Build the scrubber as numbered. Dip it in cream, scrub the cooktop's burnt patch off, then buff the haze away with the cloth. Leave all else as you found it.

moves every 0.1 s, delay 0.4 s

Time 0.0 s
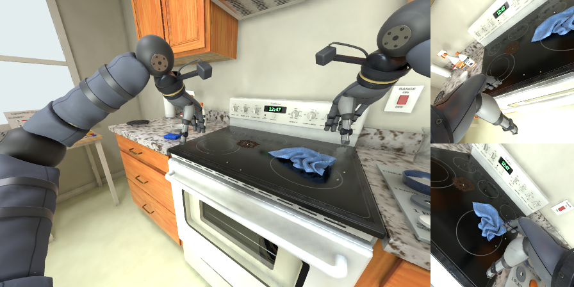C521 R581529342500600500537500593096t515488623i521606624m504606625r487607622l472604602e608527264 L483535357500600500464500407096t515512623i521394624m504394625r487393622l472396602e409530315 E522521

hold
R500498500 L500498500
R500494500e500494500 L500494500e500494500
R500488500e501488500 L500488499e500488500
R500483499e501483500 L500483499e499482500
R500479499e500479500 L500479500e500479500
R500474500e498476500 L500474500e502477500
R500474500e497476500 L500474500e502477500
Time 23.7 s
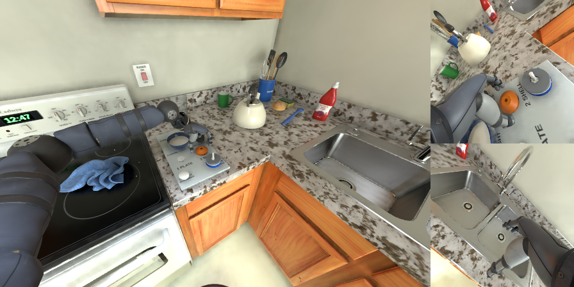C539 R644564269500600500575500566096t515488623i521606624m504606625r487607622l472604602e628560186 L485605372500600500420500441071t515496624i523410625m507410625r490460566l478460559e404557308 E504539

L500500500t500496500i500505500m500505500
Lt500496500i500505500m500505500
Lt500496500i500505500m500505500
Lt500496500i500505500m500505500
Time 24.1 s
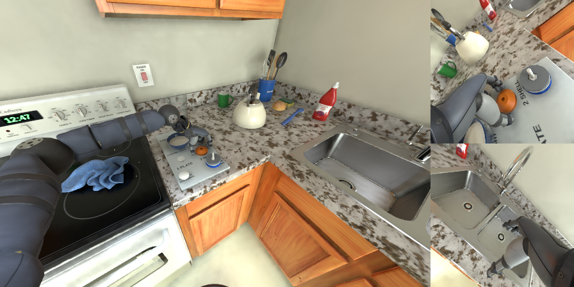C539 R644564269500600500575500566096t515488623i521606624m504606625r487607622l472604602e628560186 L485608372500600500420500441063t515492624i523415625m507415625r490460566l478460559e404559308 E504539

Lt500501500i500499500m500505500
Lt500496500i500501500m500501500
Lt500488499i500505499m500503499r500500498l501500498
Lt501481498i500509499m499506498r500500497
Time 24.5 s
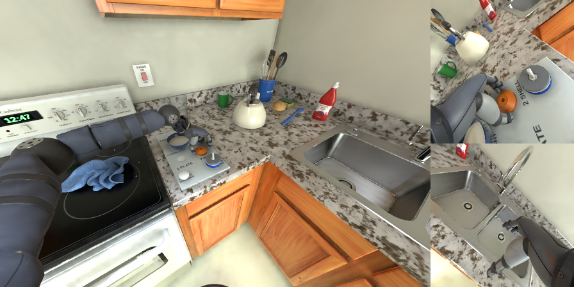C539 R644564269500600500575500566096t515488623i521606624m504606625r487607622l472604602e628560186 L485608372500600500420500441053t515489624i523420625m507420625r490460566l478460559e404559308 E504539

Lm499508498r500500497l501500497
L500498500t501481497i499510499m500509498r500500497
L500490500r500500497l500500498
L500479499m500509498r500500497l500500498
L501466498500498500500r500500497l500499498
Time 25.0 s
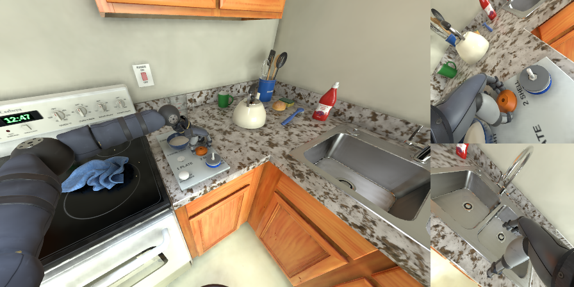C539 R644564269500600500575500566096t515488623i521606624m504606625r487607622l472604602e628560186 L485608372500600500420500441050t515487624i524421625m506422625r490460564l479460557e404559308 E504539

L504458495500495500500e501476500
L516464481500485500500r500499497l500499498e501472499
L527478466500476500500e505477501
L529491463500475500500e509482503
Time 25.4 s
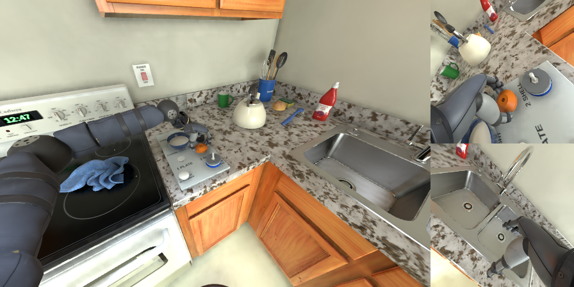C539 R644564269500600500575500566096t515488623i521606624m504606625r487607622l472604602e628560186 L485602372500600500420500440050t515487624i524421625m506422625r490460560l479460554e404557308 E504539

L525499469500478500500t502482498r500499499l500499499
L516507481500486500500
L508510492499494500500
L502509497r500499499
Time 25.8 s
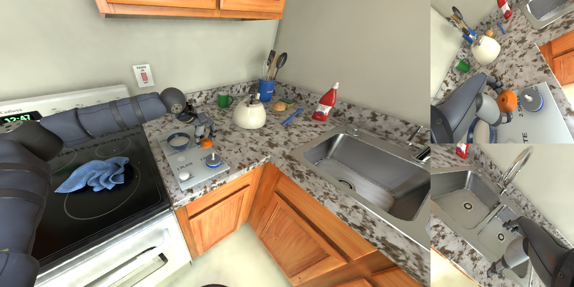C539 R644564269500600500575500566096t515488623i521606624m504606625r487607622l472604602e628560186 L493589362500600500437500422050t515487624i524421625m506422625r490459557l478459552e404548308 E504539

L500504499
L500501499
hold
hold
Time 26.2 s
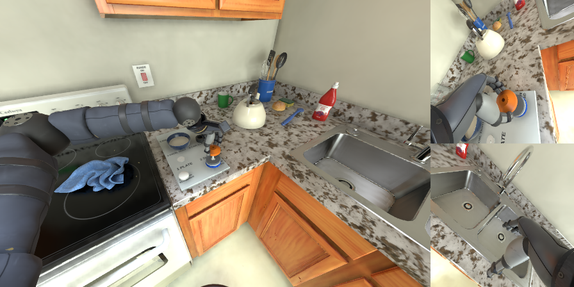C539 R644564269500600500575500566096t515488623i521606624m504606625r487607622l472604602e628560186 L499592355500600500452500412050t515487625i524422625m506423625r490459557l478458551e409545310 E504539

hold
hold
L499501501
L500503501
L500505501
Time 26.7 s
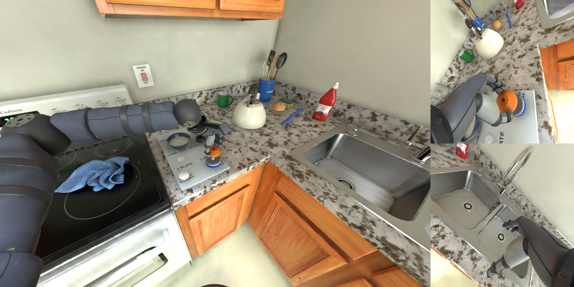C539 R644564269500600500575500566096t515488623i521606624m504606625r487607622l472604602e628560186 L499593355500600500452499413050t515487625i524422625m506423625r490458556l478458551e409545310 E504539

L500506500
L500506500
L500505500
L500505500
L500505500
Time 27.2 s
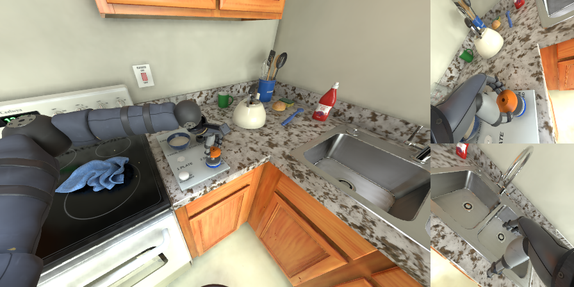C539 R644564269500600500575500566096t515488623i521606624m504606625r487607622l472604602e628560186 L499594355500600500452499413050t515487625i524422625m506423625r490458556l478458551e409546310 E504539

L500506500
L500505500
L499505500
L499505500
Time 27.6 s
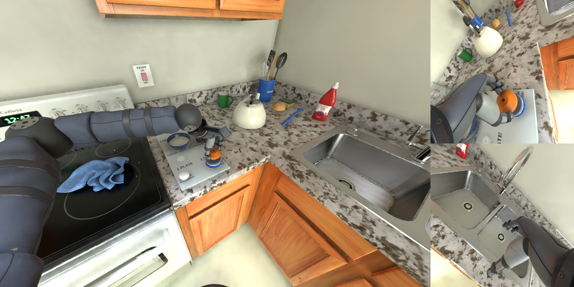C539 R644564269500600500575500566096t515488623i521606624m504606625r487607622l472604602e628560186 L499596355500600500452499413050t515487625i524422625m506423625r490458556l478458551e409547310 E504539

L500506500
L500506500500499500500
L500505500
L500505499
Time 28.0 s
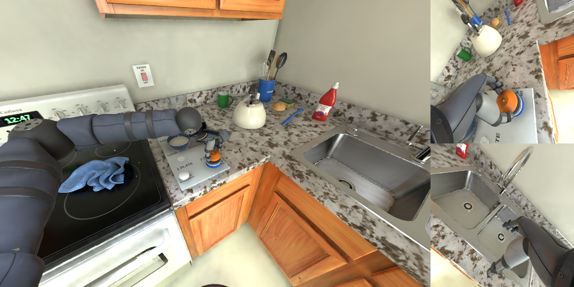C539 R644564269500600500575500566096t515488623i521606624m504606625r487607622l472604602e628560186 L499599355500600500452499413050t515487625i524422625m506423625r490458556l478458551e409549310 E504539

L500505499
L500503500
hold
hold
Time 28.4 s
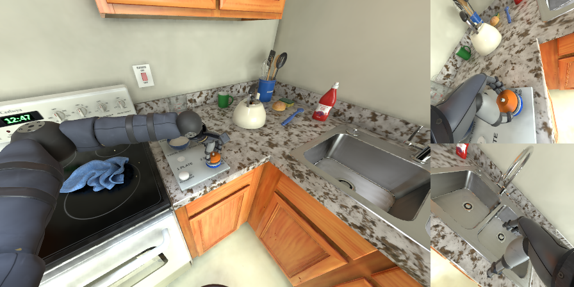C539 R644564269500600500575500566096t515488623i521606624m504606625r487607622l472604602e628560186 L499601355500600500452499412050t515487625i524422625m506423625r490458556l478458551e409550311 E504539

L499501500t501487498i499507499m500506499r500499500
L499500500t500496500i500502500m500502500r500499500
Lt500501500i500499500m500499500r500501500
L500498500t500502500i500498500m500498500r500501500
L500490500t500503500i500496500m500496500e499492499
L500479501t500501500i500499500m500499500e501486499
L498471505500496500500t500499500i500499500m500498500r500501502l500501501e502484499
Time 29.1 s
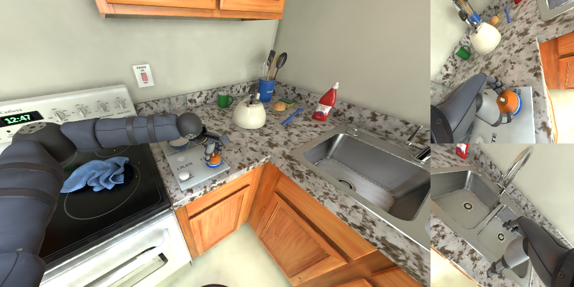C539 R644564269500600500575500566096t515488623i521606624m504606625r487607622l472604602e628560186 L499602355500600500452500412052t515488624i524421625m506422625r490457556l478458551e409550311 E504539

L495469512500489500500r500503503l501502505e505484500
L487479528500475500500r500501506l500501504e512485503
L480491544500460500500t500499500
L477497553500453500500r500500503l501502503
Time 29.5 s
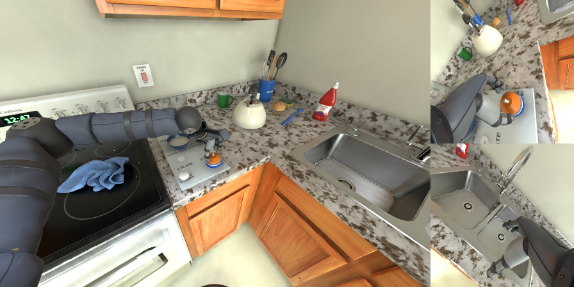C539 R644564269500600500575500566096t515488623i521606624m504606625r487607622l472604602e628560186 L498596356500600500453499412057t515491625i524418625m506419625r490458556l478458551e409547310 E504539

L476499554501452501500r500500502l501502503
L478499549501455501500r500500502
L481500541501461500500r500500502e543499510
L488506527501475500500l500499501
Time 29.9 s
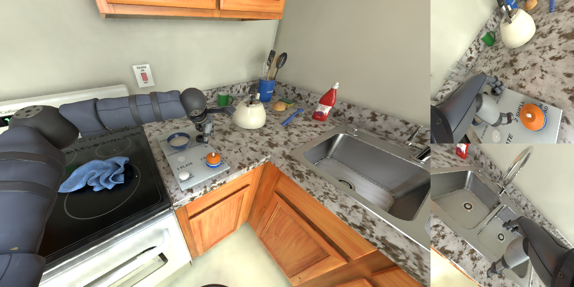C539 R644564269500600500575500566096t515488623i521606624m504606625r487607622l472604602e628560186 L492588370500600499496499400056t515489625i524418625m506418625r491460562l478460556e414541312 E504539

L494510513501488501500r499500502
L497510504
L499504501500499500500
hold
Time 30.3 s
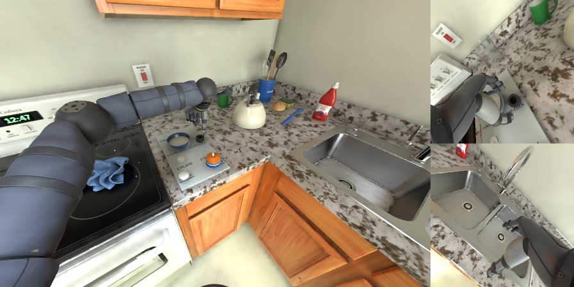C539 R644564269500600500575500566096t515488623i521606624m504606625r487607622l472604602e628560186 L483588389501600500554499416056t515489625i524418625m506418625r491460565l479462558e431541317 E504539

L500500500
hold
hold
L499510500
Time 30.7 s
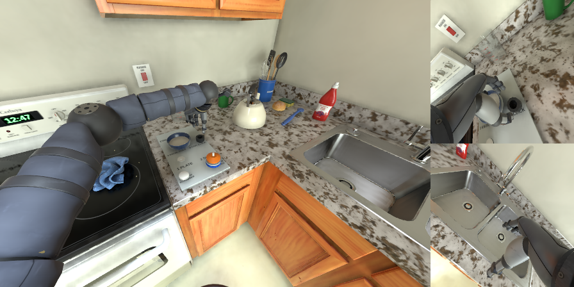C539 R645564269500600500575500566096t515488623i521606624m504606625r487607622l472604602e628560186 L482591391500600500559500420056t515489625i524418625m506418625r490460566l479461559e436543318 E504539

L499519500
L499526500
L500527500
L500521500
L500513500t500496500i500504500m500504500
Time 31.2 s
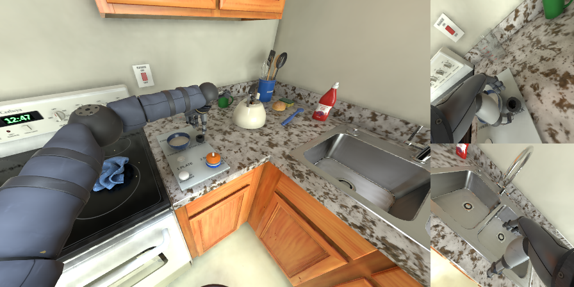C539 R644564269500600500575500566096t515488623i521606624m504606625r487607622l472604602e628560186 L482594391500600500559500419056t515489625i524418625m506418625r490460566l479461559e435544318 E504539

L500507500t500495500i500505500m500505500
Lt500495500i500505500m500505500
L500500500t500496500i500505500m500505500
Lt500496500i500505500m500505500
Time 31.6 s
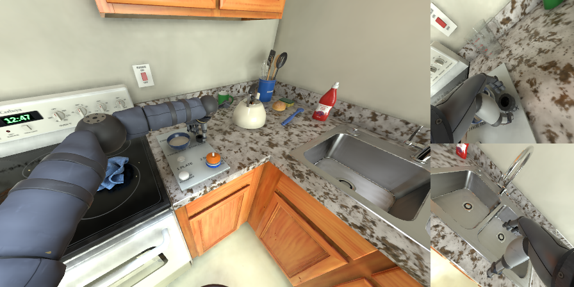C539 R644564269500600500575500566096t515488623i521606624m504606625r487607622l472604602e628560186 L482604391500600500559500419055t515489625i524418625m506418625r490460566l479461559e435549318 E504539

Lt500496500i500505500m500505500
Lt499496500i500505500m500505500
Lt499499500i500505500m500505500
Lt500495499i499502499m500502499
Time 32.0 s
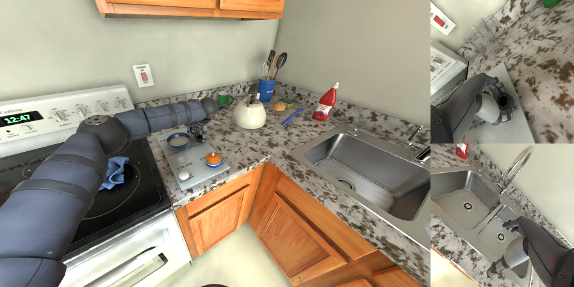C539 R644564269500600500575500566096t515488623i521606624m504606625r487607622l472604602e628560186 L482605391500600500559500419043t516483625i524425625m506425625r490460566l479461559e435550318 E504539

Lt502483496i499506498m500506497r500499498l500500498
Lt503472493i499510497m500510496r500500497
Lt503471492i499513497m499513496l501500497
Li498515497m499514496r500500497
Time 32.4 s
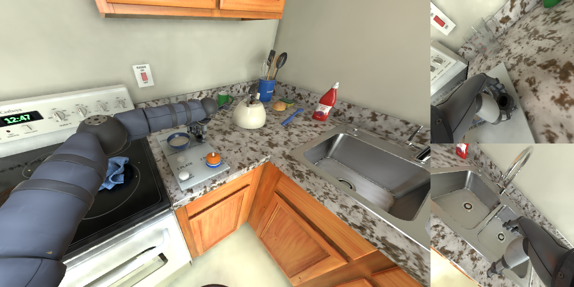C539 R644564269500600500575500566096t515488623i521606624m504606625r487607622l472604602e628560186 L482605391500600500559500419037t515482625i524430626m506430626r490460566l479461559e435550318 E504539

L500498500t502472492m499514495r500500497l501499498
L500490500500499500500i498515496r500500497l500500498
L500478500500498500500r500500497l500500498e503486499
L500464499500496500500e505478498
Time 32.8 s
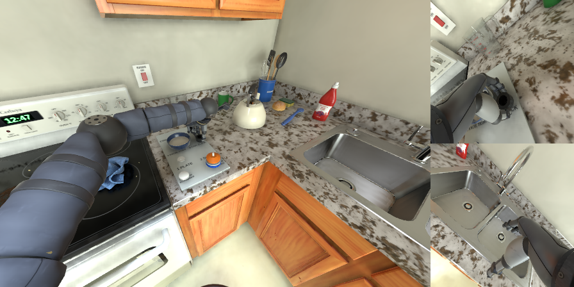C539 R644564269500600500575500566096t515488623i521606624m504606625r487607622l472604602e628560186 L482605391500600500559500419034t516479624i524430625m506429625r490460563l479461557e435550318 E504539

L500454498500494500500r500499497l500499498
L503451494500491500500
L506455487500486501500
L514471470500473500500t503471491r500499499l500499498
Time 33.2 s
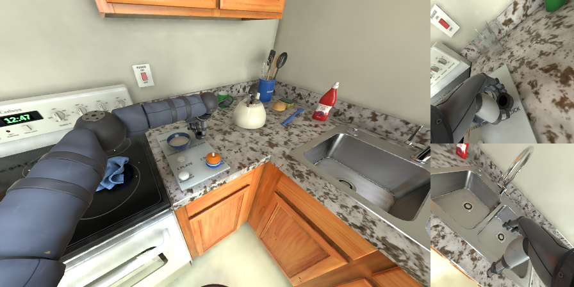C539 R644564269500600500575500566096t515488623i521606624m504606625r487607622l472604602e628560186 L482598391500600500561500421034t515479624i524430625m506430625r490460560l479460554e436547318 E504539

L521487454500459500500e534484496
L524497449499456501500e538479492
L523499450499458501500r500499499e538470487
L520501453499461500500e535469484
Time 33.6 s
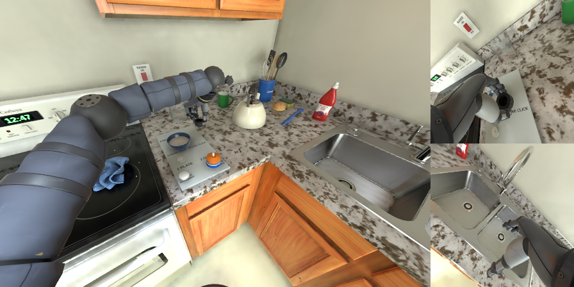C539 R644564269500600500575500566096t515488623i521606624m504606625r487607622l472604602e628560186 L484579387500600500575500434034t515479624i524430625m506430625r490459557l478459552e441538317 E504539

L517501459500465500500e531474484
L512505471500475500500e520487490
L506510485499487500500
L501511495
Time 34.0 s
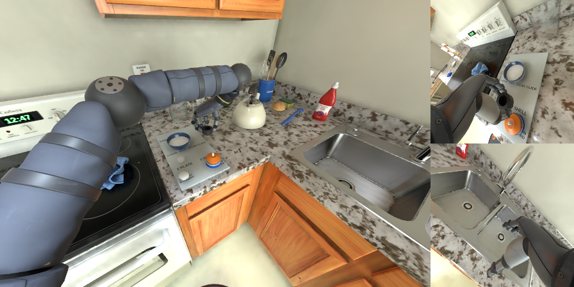C539 R644564269500600500575500566096t515488623i521606624m504606625r487607622l472604602e628560186 L494577366500600500599500490034t515479624i524430625m506430625r490458556l478458551e455529314 E504539

L500506499499499500500
L500502499
hold
hold
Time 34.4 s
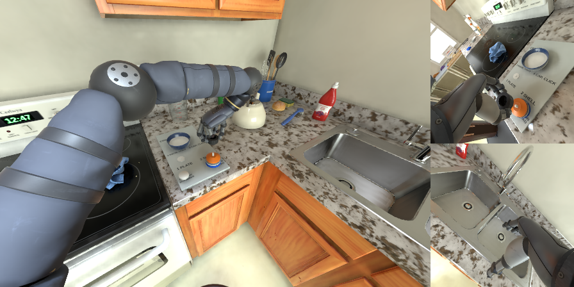C539 R644564269500600500575500566096t515488623i521606624m504606625r487607622l472604602e628560186 L498580355500600500598500520034t515479624i524430625m505430625r490458556l478458551e463522310 E504539

hold
hold
L500508500e497507504
L500516500e495513507
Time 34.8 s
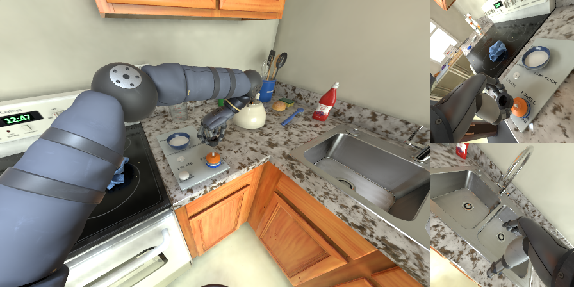C539 R644564269500600500575500566096t515488623i521606624m504606625r487607622l472604602e628560186 L499581355499600500598501521034t515479624i524430625m506430625r490458556l478458551e464523310 E504539

L500520500e495517508
L500519500e496516507
L500514500e497511504
L500507500e498506502
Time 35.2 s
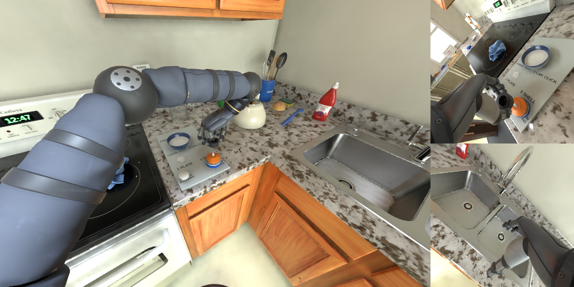C539 R644564269500600500575500566096t515488623i521606624m504606625r487607622l472604602e628560186 L499583355500600500598500521034t515479624i524430625m505430625r490458556l478458551e463524311 E504539

L500505500
L499504500
L499505500
L500505500
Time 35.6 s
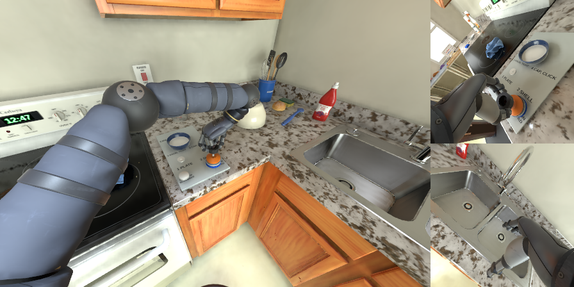C539 R644564269500600500575500566096t515488623i521606624m504606625r487607622l472604602e628560185 L499590355500600500598501521034t515479624i524430625m506430625r490458556l478458551e462530313 E504539

hold
hold
hold
L499501500t503465487i498518494m500516494r500499500
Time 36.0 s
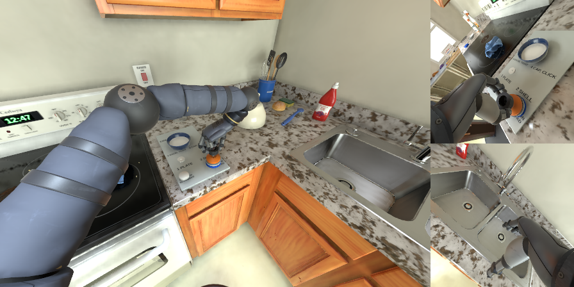C539 R644564269500600500575500566096t515488623i521606624m504606625r487607622l472604602e628560186 L499592355500600500598500521034t515479624i524430625m506430625r490458556l478458551e461532314 E504539

L499503500500503500500t503463487i498519494m500517494e496504502
L500504500500523500500t503463486
L500502500500544499500i497519494m500518493e477482498
L499502499500553499500
L499503499500555500500e465480495
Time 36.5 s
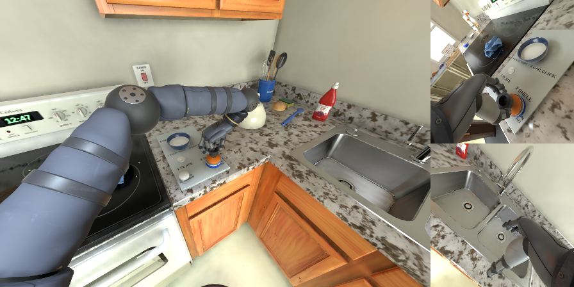C539 R644564269500600500575500566096t515488623i521606624m504606625r487607622l472604602e628560186 L499593355500600500598500520033t515479624i524430625m506430625r490457556l478458551e461532314 E504539

L499503500500556500500
L499504500500556500500
L499504500499556500500e452497494
L498505501499556500500e451501492
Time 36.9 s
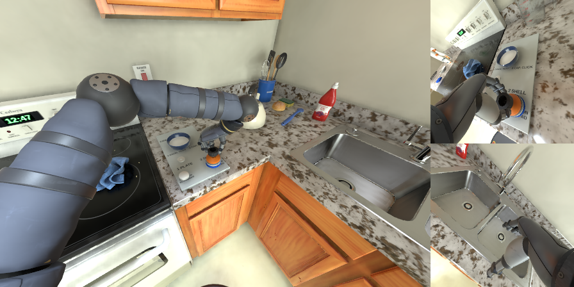C539 R644564269499600500575500566096t515488623i521606624m504606625r487607622l472604602e628560186 L499594355500600500591500459033t515478624i524431625m507430625r490457556l478458551e452527314 E504539

L498505501500555500500e449508491
L498505500500554500500e452514491
L498505501500550500500e461515492
L498505502500544500500t505463486e472511493
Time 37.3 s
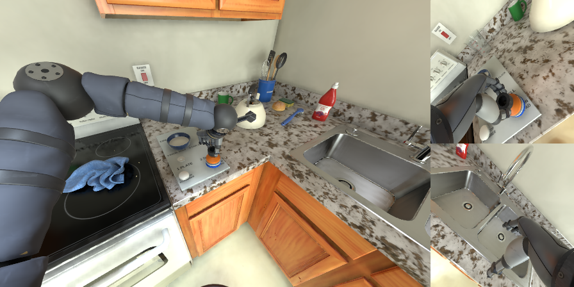C539 R644564270499600500575500566096t515488623i521606624m504606625r487607622l472604602e628560186 L499594355500600500530500405033t515479624i524431625m507430625r490457556l478458551e434523312 E504539

L498505502500541500500e479513495
L498505502499538500500e485515498
L498505502499536500500e489521502
L498505502499536500500e494528506
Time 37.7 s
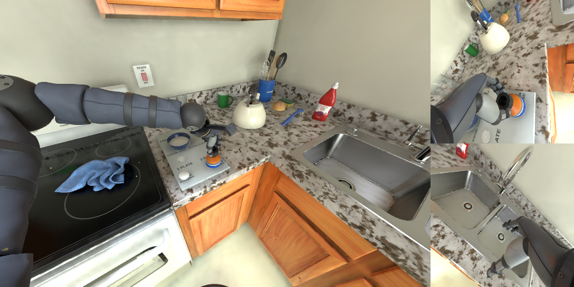C539 R644564270500600500575500566096t515488623i521606624m504606625r487607622l472604602e628560186 L499594355500600500455500411033t515479624i524431625m507430625r490457556l478458551e415526308 E504539

L498505502499538500500e500532509
L499505502499539500500e507532511
L499505502499542500500e517529514
L499505502499549500500e530524517
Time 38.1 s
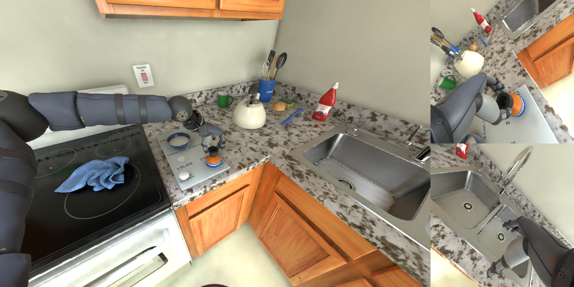C539 R644564270500600500575500566096t515488623i521606624m504606625r487607622l472604602e628560186 L499594355499600501414500448033t516479624i524431625m507430625r490457556l478458551e408532307 E504539

L500505502499554500500e542520518
L500505502499556500500e552514517
L500505502499556500500e560508514
L500505502499556501500e566503509
